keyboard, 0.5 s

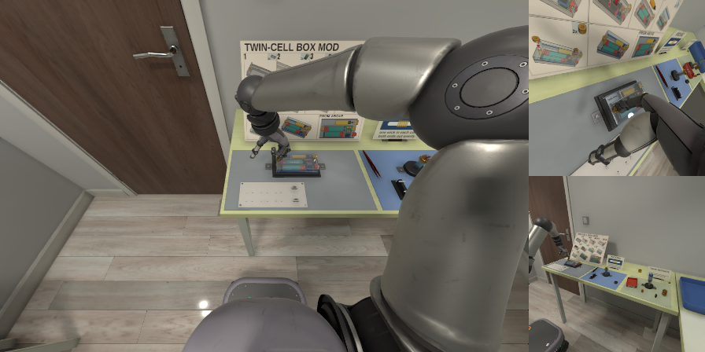R 10 386 349, -31 94 -10, 89 33 30, 79, tips 13 -7 104, 20 85 106, 6 85 105, -8 34 55. Base. Camera 456, 0 82 58, 100 0 0

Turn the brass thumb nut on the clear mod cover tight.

> d5 r6 w24 e36 x1 middle 0 1 0
